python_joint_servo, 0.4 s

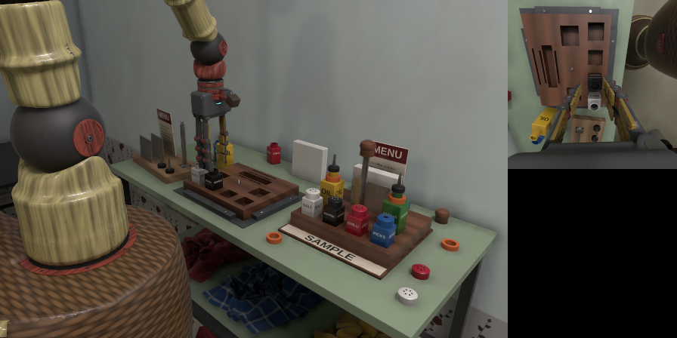R joints -7 -7 39 108 -1 38 -73, 459 50 110, 2 -1 -100, -99 16 -2, 46. Torso joints 213. Base. Camera -282 -547 460, 78 50 -37, 54 -84 1
arm.servo_j([-0.120, -0.118, 0.687, 1.885, -0.011, 0.667, -1.278])
arm.gripper.move(0.046)
torso.move(0.213)
base.move(0.000, 0.000, 0.000)

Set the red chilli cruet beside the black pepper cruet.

arm.servo_j([-0.134, -0.060, 0.635, 1.777, -0.085, 0.707, -1.487])
arm.gripper.move(0.052)
